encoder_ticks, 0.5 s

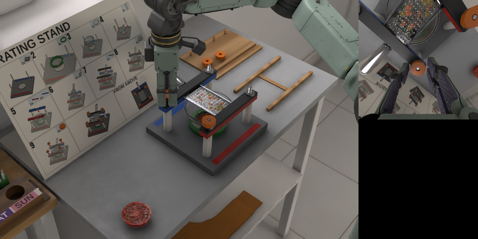R joints 7 104 -74 100 -73 103 -145, 569 341 140, 0 0 -100, -88 48 0, 39. Torso joints 583. Base. Camera -204 772 882, 63 -38 -68, -51 -86 0
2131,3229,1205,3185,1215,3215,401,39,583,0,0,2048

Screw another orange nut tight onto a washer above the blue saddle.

2145,3296,1150,3183,1269,3154,995,21,583,0,0,2048
